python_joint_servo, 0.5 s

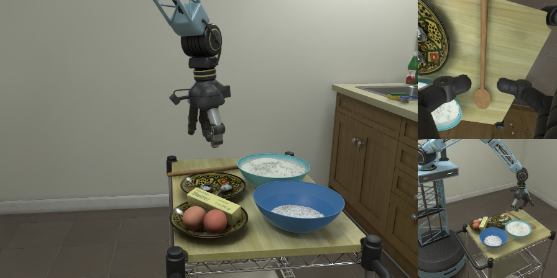R joints -31 54 9 82 -16 41 -48, 717 465 86, 10 1 -100, -9 100 0, 37, tips 0 -36 159, 30 119 162, 0 24 160, -30 119 162. Torso joints 660. Camera 517 -546 392, 18 94 -28, 98 -19 0
arm.servo_j([-0.539, 0.945, 0.151, 1.427, -0.271, 0.709, -0.839])
arm.gripper.move(0.037)
arm.move_thumb(0.000, -0.036, 0.159)
arm.move_index(0.030, 0.119, 0.162)
arm.move_middle(0.000, 0.024, 0.160)
arm.move_ring(-0.030, 0.119, 0.162)
torso.move(0.660)

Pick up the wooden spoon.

arm.servo_j([-0.532, 1.057, 0.134, 1.357, -0.289, 0.647, -0.855])
arm.gripper.move(0.025)
arm.move_thumb(0.000, -0.026, 0.158)
arm.move_index(0.030, 0.124, 0.158)
arm.move_middle(0.000, 0.022, 0.159)
arm.move_ring(-0.030, 0.124, 0.158)
